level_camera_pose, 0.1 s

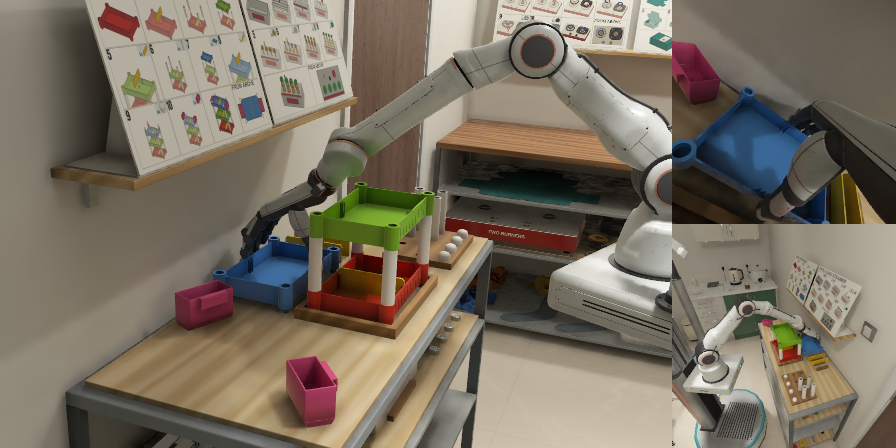R -95 611 1565, 1 100 -1, -93 1 37, 136, tips 22 -18 173, 30 154 174, 6 152 177, -18 151 172, -40 145 147. Base. Camera 667, 1 31 95, 100 -3 0
R476653641501600499407501537136t500500500i500500500m500500500r500500500l500500500 B500500500

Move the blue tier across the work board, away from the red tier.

R476651641500600500407500538135t498521504i500487504m500490501r500496501l500501500
